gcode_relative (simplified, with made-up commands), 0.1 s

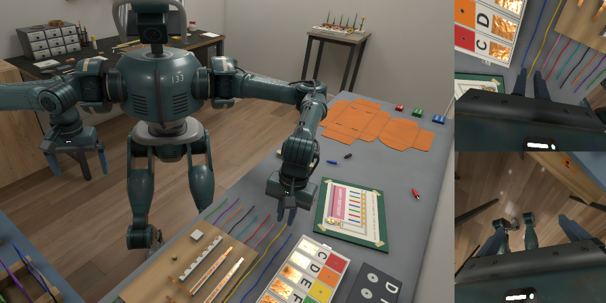R 363 -204 132, 0 0 -100, 0 -100 0, 110. L 536 317 69, 0 0 -100, -60 -80 0, 16. Base. Camera 1031 80 635, -81 13 -57, 14 99 3

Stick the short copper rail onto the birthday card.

T2 G91 G1 X6.6 Y-21.7 Z0.1 A0.1 B0.0 C-0.8 S15.9
